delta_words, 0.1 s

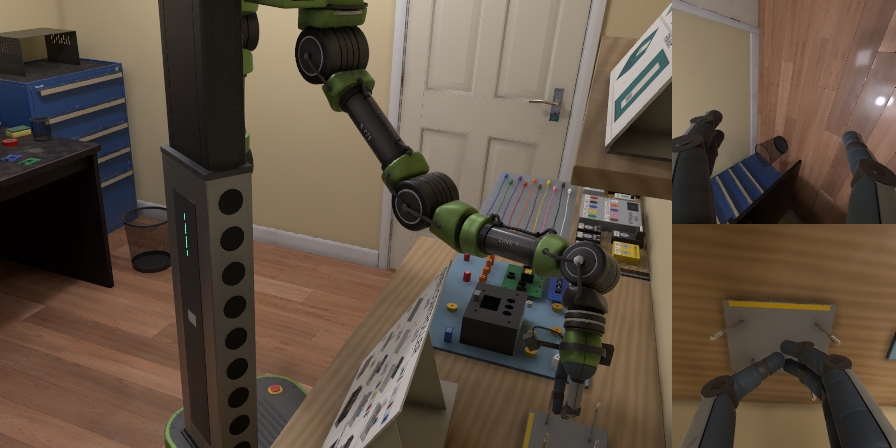R 395 674 795, -1 100 1, 26 -1 97, 0, tips 0 -8 141, 12 5 147, -12 5 147. L -416 853 2117, 18 74 65, -26 67 -69, 126, tips 0 75 145, 12 -74 147, -12 -74 147. Base. Camera 1620, 1 41 91, 100 -3 0

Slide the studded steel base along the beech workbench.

R down 12 near 3 tipaway 0t500528482i500475485m500476485 L right 0 tipaway 0 B500500500
